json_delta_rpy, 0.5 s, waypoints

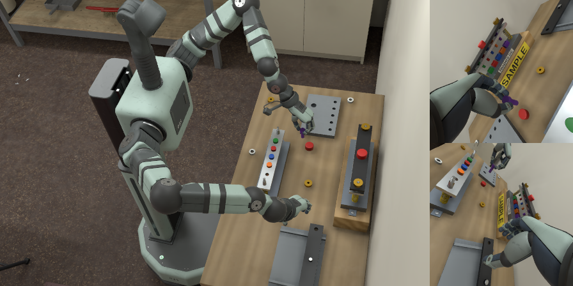R 557 -245 156, -1 0 -100, 50 87 0, 58, tips 13 4 105, 17 74 105, 3 75 106, -10 75 102. L 525 95 152, 1 0 -100, -97 26 -1, 13, tips 12 -26 104, 20 -50 105, 5 -52 105, -8 -36 47. Base. Camera 685 -955 1461, -27 56 -78, 95 28 -13

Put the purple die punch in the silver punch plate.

{"right": {"position": {"x": 0.0, "y": -0.4, "z": -0.1}, "grip": 0.73, "thumb": {"thumb_x": 0.1, "thumb_y": 0.1, "thumb_z": 0.0}, "index": {"index_x": 0.0, "index_y": 0.2, "index_z": 0.0}, "middle": {"middle_x": 0.0, "middle_y": 0.2, "middle_z": 0.0}, "ring": {"ring_x": 0.0, "ring_y": 0.2, "ring_z": 0.0}}, "left": {"position": {"x": -52.8, "y": -101.8, "z": 21.1}, "rotation": {"roll": 0.0, "pitch": 0.2, "yaw": 0.0}, "grip": 0.00, "thumb": {"thumb_x": -0.2, "thumb_y": -6.5, "thumb_z": -1.8}, "index": {"index_x": -0.5, "index_y": 1.6, "index_z": -0.7}, "middle": {"middle_x": -0.1, "middle_y": 3.7, "middle_z": -1.6}, "ring": {"ring_x": 0.0, "ring_y": -0.3, "ring_z": 0.2}}}
